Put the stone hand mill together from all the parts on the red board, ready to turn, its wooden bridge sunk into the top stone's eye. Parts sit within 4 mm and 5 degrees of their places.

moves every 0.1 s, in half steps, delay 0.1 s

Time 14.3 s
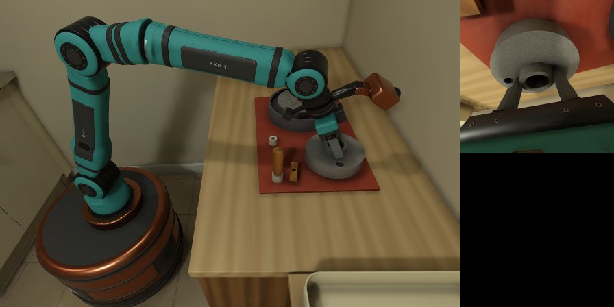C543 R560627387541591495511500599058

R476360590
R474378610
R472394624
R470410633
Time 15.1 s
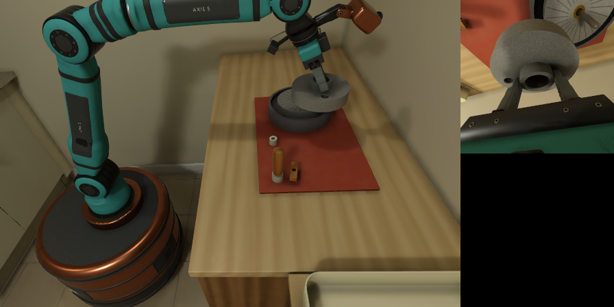C543 R553596419542591495511500599058

R468462640
R475490613
R482510579
R487514543
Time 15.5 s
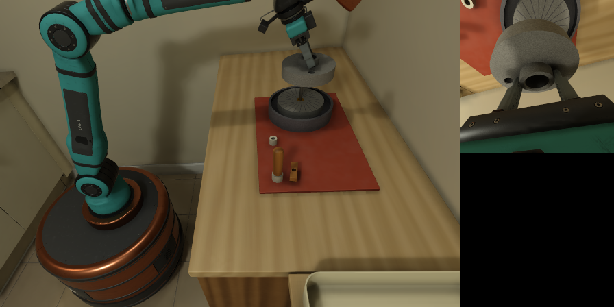C543 R549591440542591495511500599058

hold
hold
hold
hold
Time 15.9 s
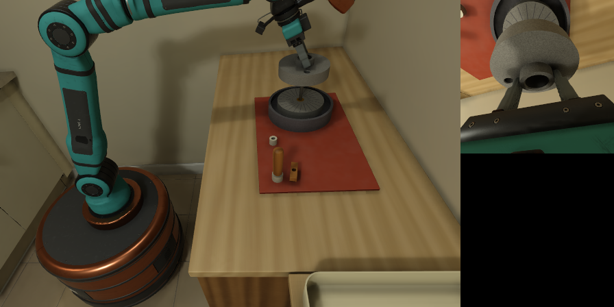C543 R548594446542591495511500599058

R494508503500500497500
R494532503
R493564502
R493586502
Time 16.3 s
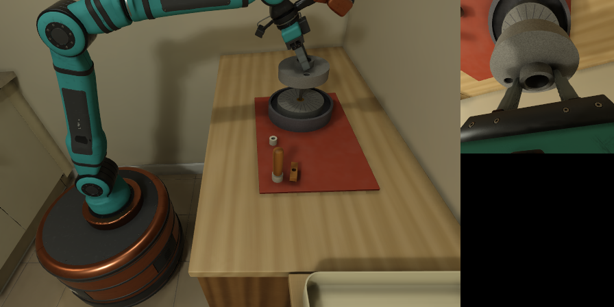C543 R548597446543590495511500599058

R493588502
R493578502
R493556502
R494538500
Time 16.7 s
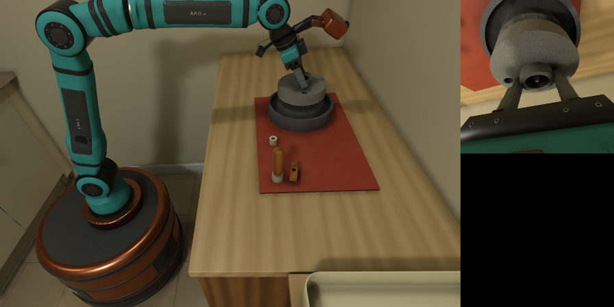C543 R548612446543590495511500599058

R496518502
hold
hold
hold
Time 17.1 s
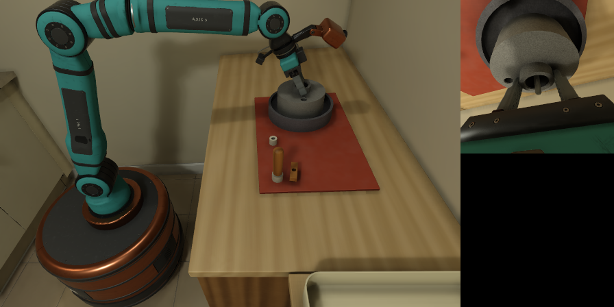C543 R548617446543590495511500599058

R497500500500500500522
hold
hold
hold
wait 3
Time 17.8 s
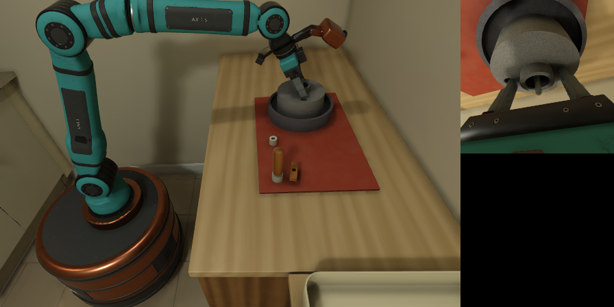C543 R548617446543590495511500599080

hold
hold
R486474503
R475448504
R455412502500500506500
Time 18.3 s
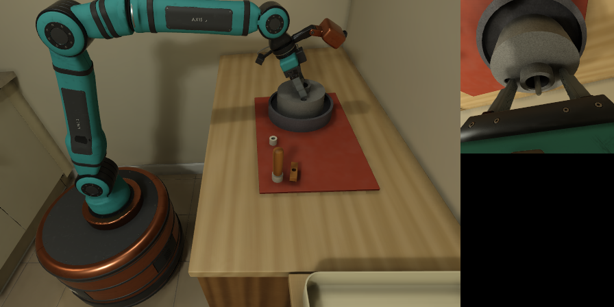C543 R547616446543590495511500599080

R440388494502502510496
R431382471503504517500
R427390443502504521500
R437428406502506524500
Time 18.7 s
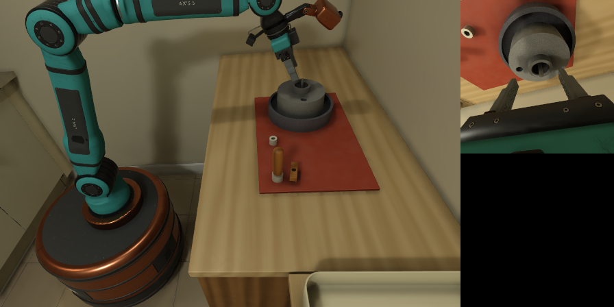C543 R539600444538592495512500599076

R450470380504506525500
R468514364504506525500
R482544358505506527500
R489562359504506528500
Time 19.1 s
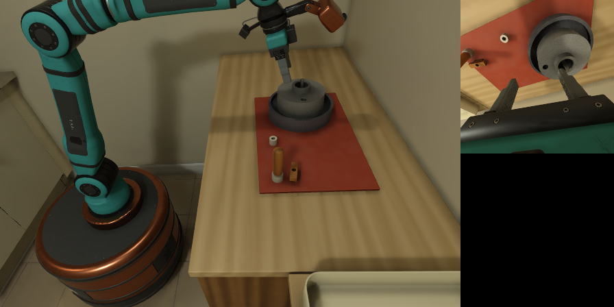C543 R532596426525597496515500599076

R492568359502506527500
R495570362504504525500
R495570362504504525500
R495574362504504525500
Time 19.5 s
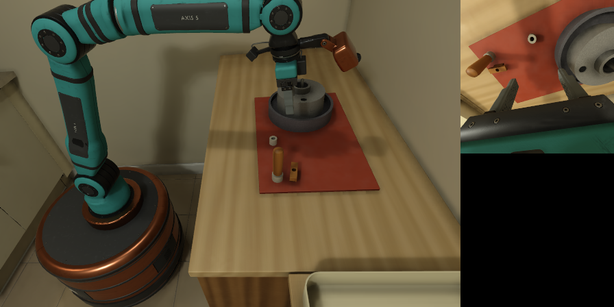C543 R531606405511599498518500598076

R495578364504506525500
R494582371504506523500
R493584384504504520500
R494580410
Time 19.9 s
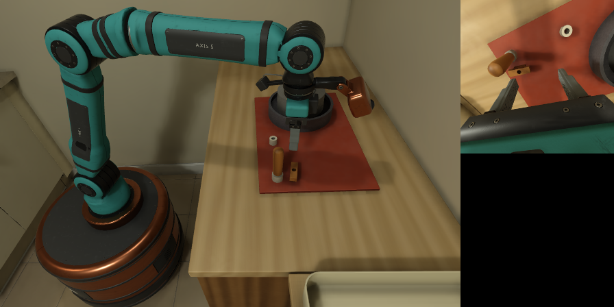C543 R531619384498600501521499598076

R493568439
R496546469
R495522487499500501500
hold
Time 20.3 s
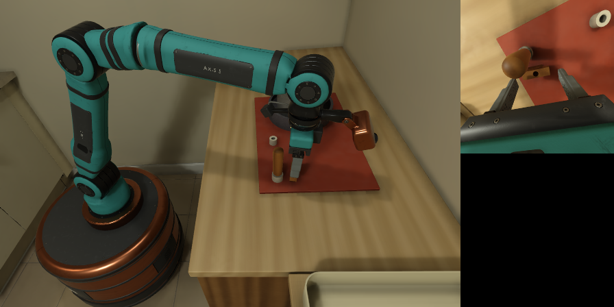C543 R530629374494600502521499598076

hold
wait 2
R497510500500502500500
R497524500
R497532500
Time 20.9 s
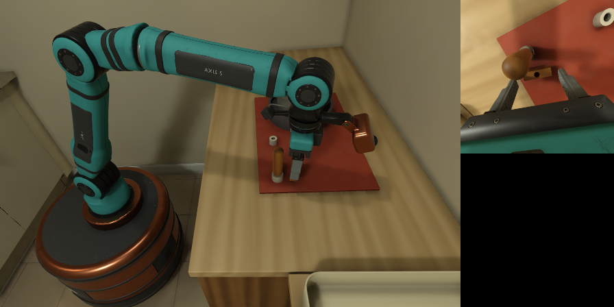C543 R530630374493600501521500598076

R497532500
R496520502
hold
R496502502
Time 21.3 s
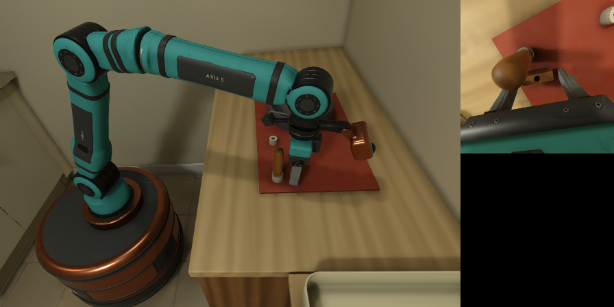C543 R530635373493600502522500598076

R497498500500500500460
R497498500500500500460
R497498500500500500460
R497498500500500500490
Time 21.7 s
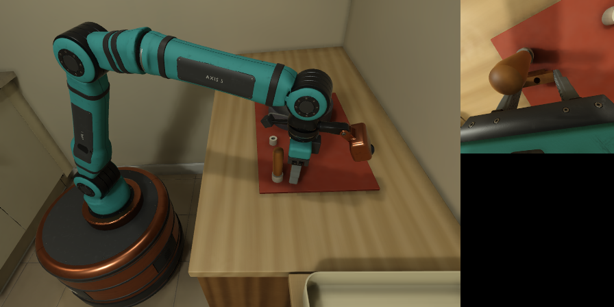C543 R530636373493600502522500598057

R499498501500500500490
R499498501500500500490
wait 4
R497476503
R500452508
R504424531499498499500
R511408559499496499500
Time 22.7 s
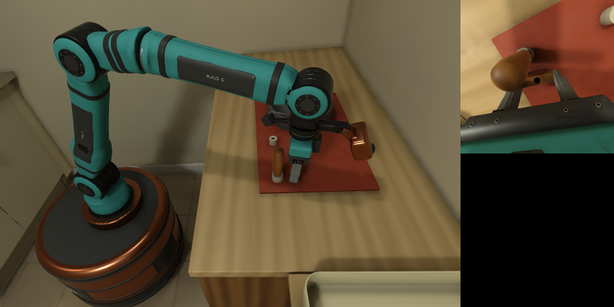C543 R530634374493600502522500598057

R516408589500492500500
R522416608500490500500
R526428622500488500500
R527436629500488500500
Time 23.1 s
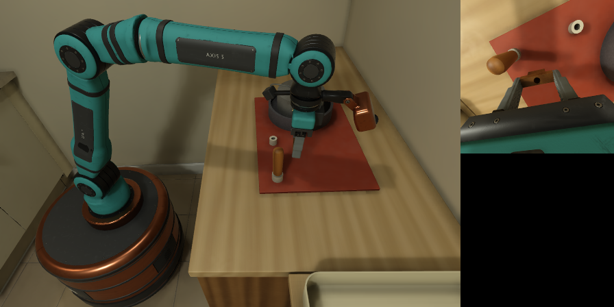C543 R532621384493600501519500598057

R526444633500490500500
R528448635501490499500
R528452635503490500500
R529452636503488500500
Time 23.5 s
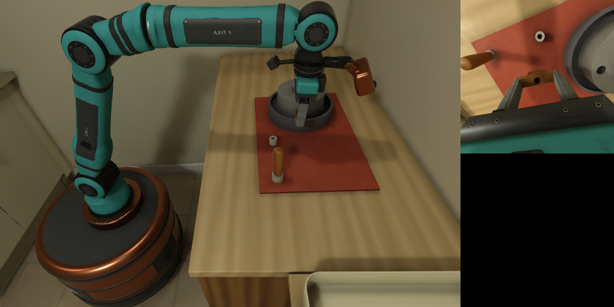C543 R537612404493600500513501599057

R528454638501488501500
R528454638500488500500
R528458635500490500500
R526464628501492499500
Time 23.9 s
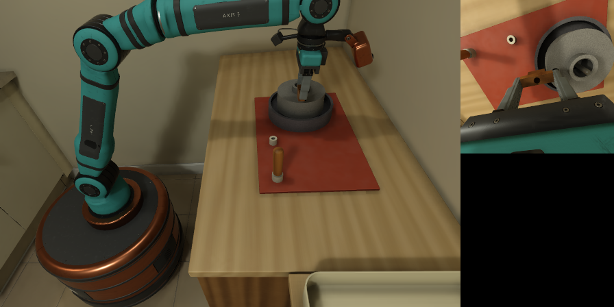C543 R542605425493600500507500600057

R521480607501494499500
R516494583
R509498552
hold
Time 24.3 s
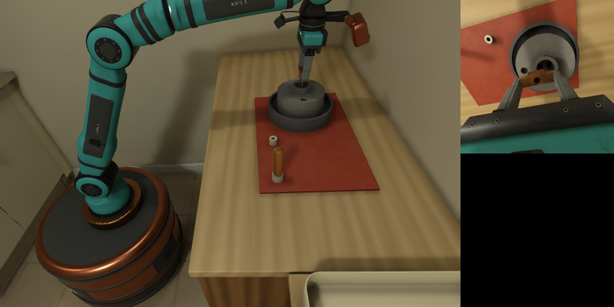C543 R546602443493600500503500600057

R499498510
hold
hold
hold
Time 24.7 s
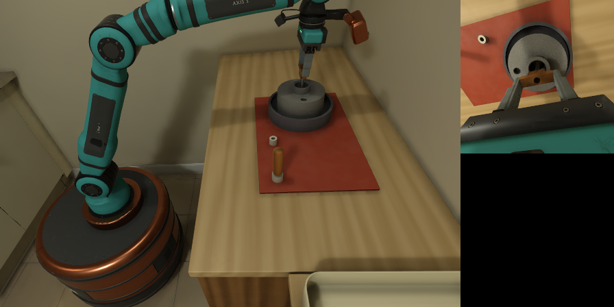C543 R547602446493600500503500600057

R496506502
R496518502500500503500
R496530502
R499540501
R499546501
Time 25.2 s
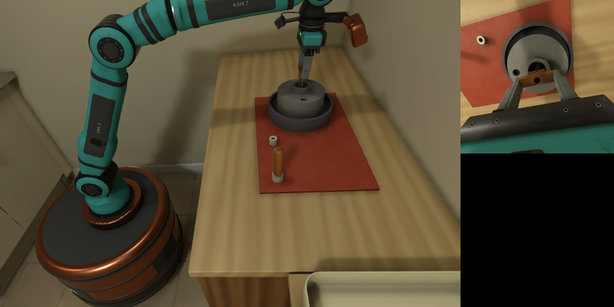C543 R546604446493600500503500600057

R497548500
R497546500
R499540501
R499528501
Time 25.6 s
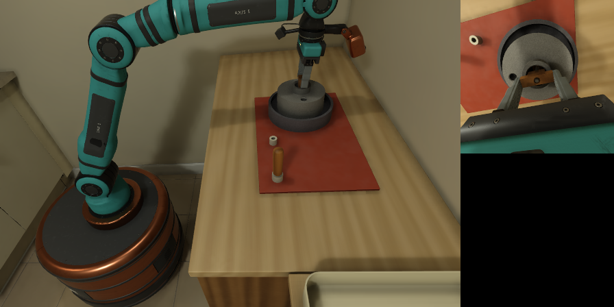C543 R547612446492600500503500600057

hold
hold
R499522501
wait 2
R499510501
R496498502
R496496502
hold
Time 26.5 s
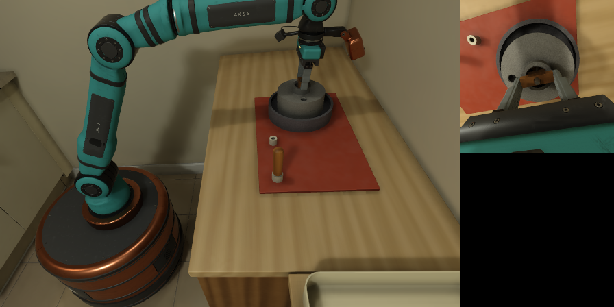C543 R546613446492600500503500600057

hold
hold
R496496502500500500519
hold
hold
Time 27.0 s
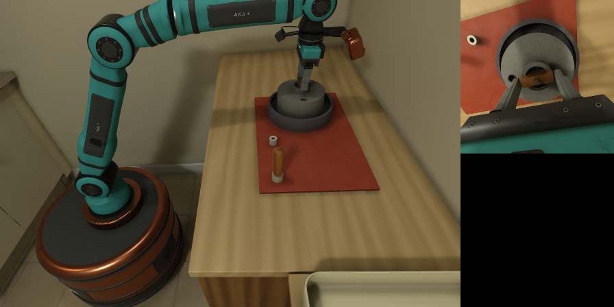C543 R546613446492600500503500600073

hold
R499496501
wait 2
R499474499
R494452492499500499500
R482424472498502496500
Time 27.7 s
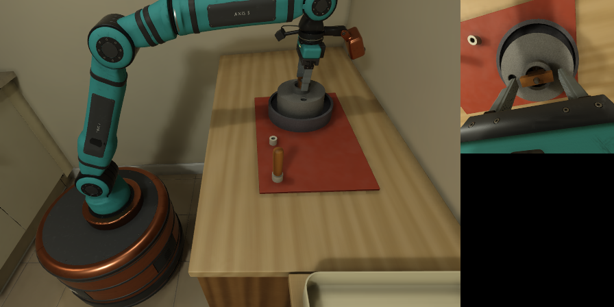C543 R547611446492600500503500600076

R464410450500504492473
R446412426501508487500
R433420408499510483500
R427434397498512482500
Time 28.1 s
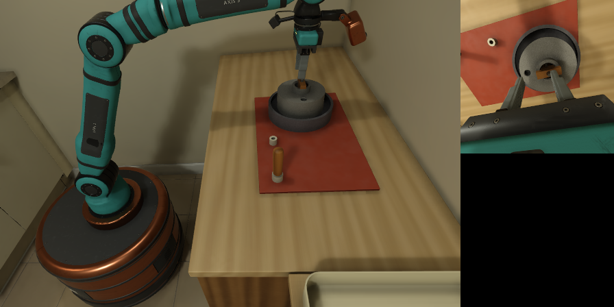C543 R542599438497600500505500600049

R422444393496514480500
R419452390496514480500
R417456387496514477500
R417458387496514477500
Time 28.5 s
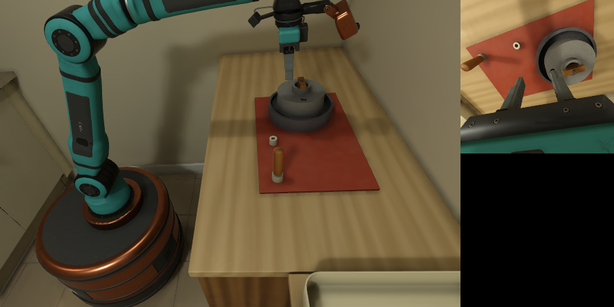C543 R530591421507600499512500599049

R417458387495514479500
R417462387495514479500
R419468384494514480500
R423484380494514480500
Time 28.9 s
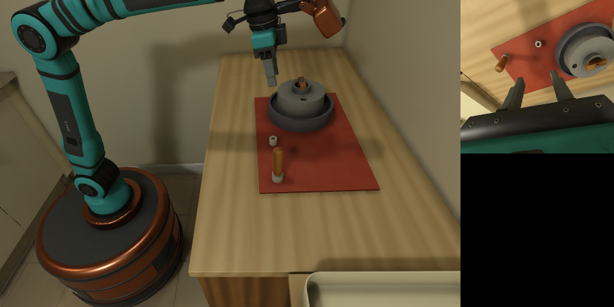C543 R518585404518598497520500598049

R435504376494514480500
R457540384494514480500
R482570396492514479500
R510600419492514479500
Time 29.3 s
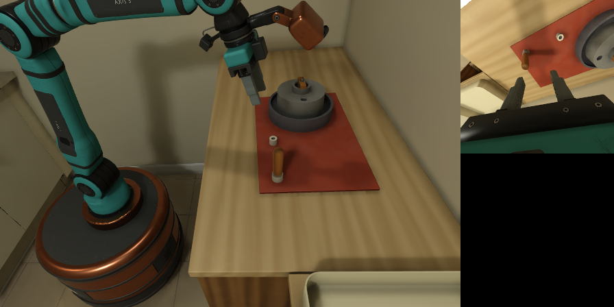C543 R509587385528596492527500596049

R529616439492514479500
R542622457494512483500
R547620470495508487500
R542600479497506492500
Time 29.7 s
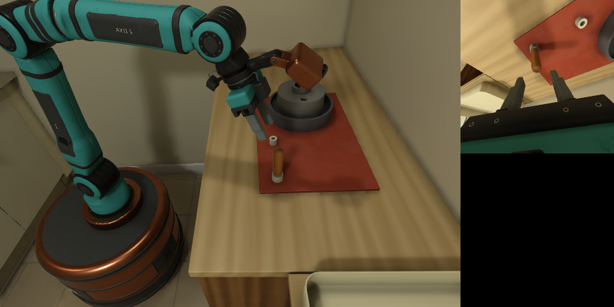C543 R513604375537592487534500594049

R532578486
R520546494
R508524497499500499500
R501506501
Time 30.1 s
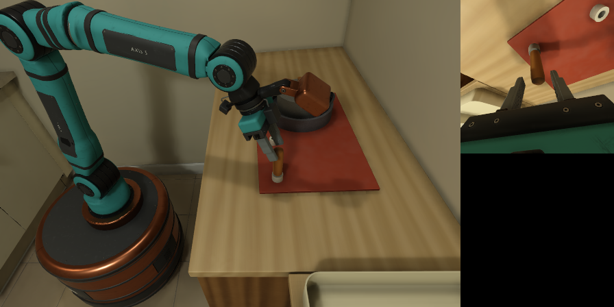C543 R519617373539591485536500593049

hold
hold
hold
R506514497
R513530495
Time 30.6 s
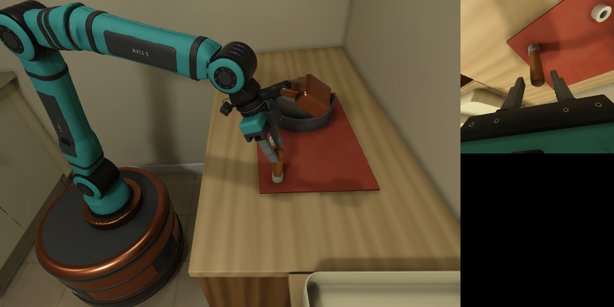C543 R519617373539591485535500594049

R517540494
R517540494
R510528495
hold
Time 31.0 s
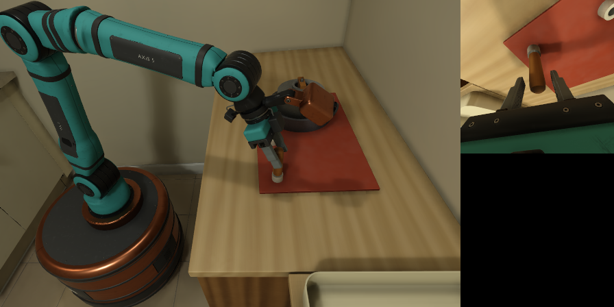C543 R521622372539591485535500594049

R500504500
R499498501500500500460
R497496503500500500460
R499496501500500500460
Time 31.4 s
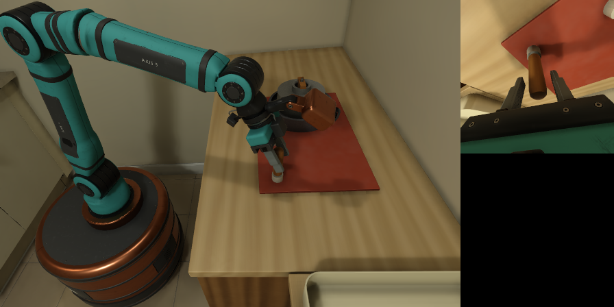C543 R522625372539591485535500594049

R497496500500500500472
R497496500
hold
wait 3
R497474503
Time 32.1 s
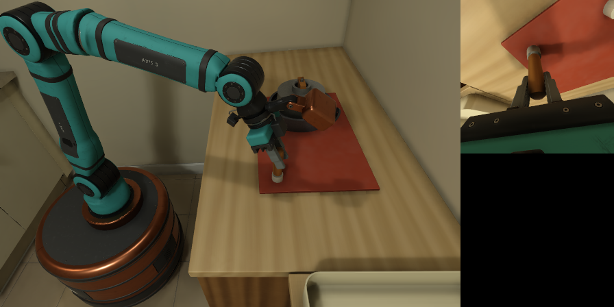C543 R522625372539591485535500594025

R499448504
R505412518500502500500
R513394536500504500500
R528394567500508500500
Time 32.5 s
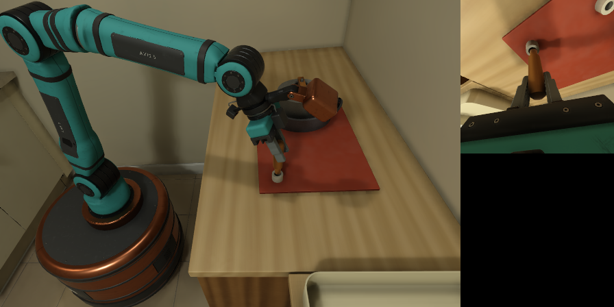C543 R522617373539591485536500593025

R540410595500510500500
R551432616500512500500
R556450628500512500500
R557462635501514499500
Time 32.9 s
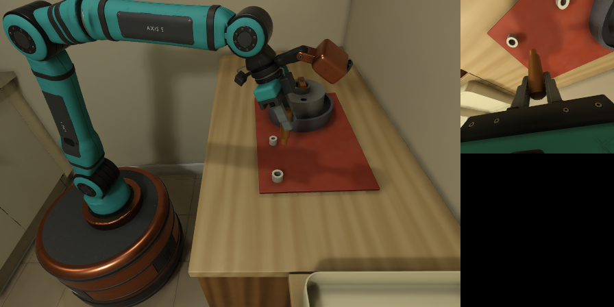C543 R529604387537591483541501591025

R558470638501514499500
R558476638500514500500
R558480638500514500500
R557486635500512500500
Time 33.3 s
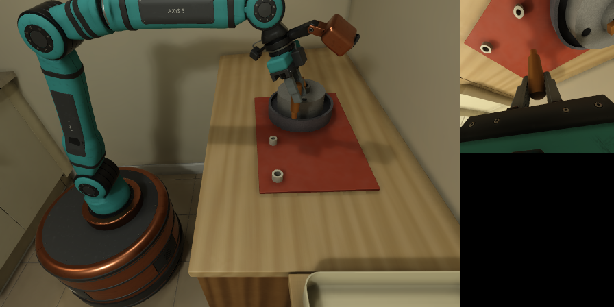C543 R538599407536591480548501588025

R554490630500510500500
R545500607500508500500
R533508582
R519508550
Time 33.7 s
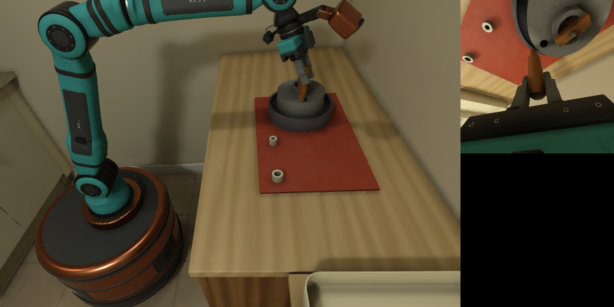C543 R547599426535591478552501585025

hold
hold
hold
hold
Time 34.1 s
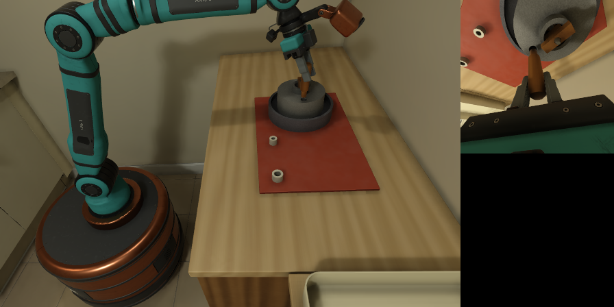C543 R548600431535591478553501585025

R497506500500500497500
R499516499
R499526499
R497532500
R499534501
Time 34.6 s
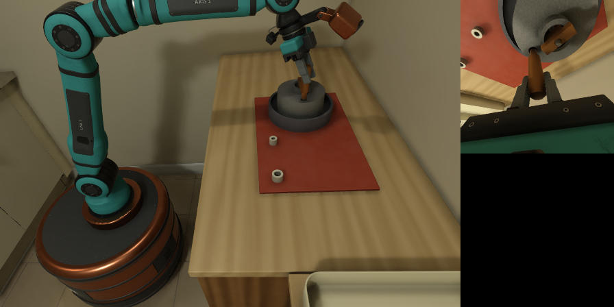C543 R549602431536591478553500585025

R499538501
R499548501
R500552500
R500546500
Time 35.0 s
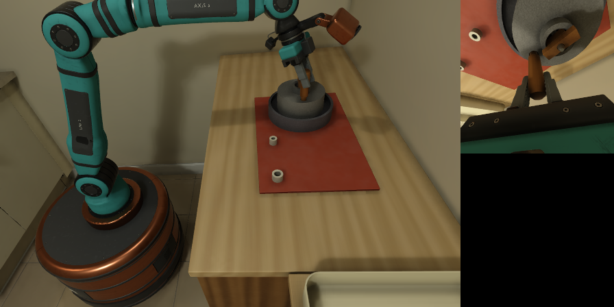C543 R548605431536590477553500585025

hold
hold
hold
hold
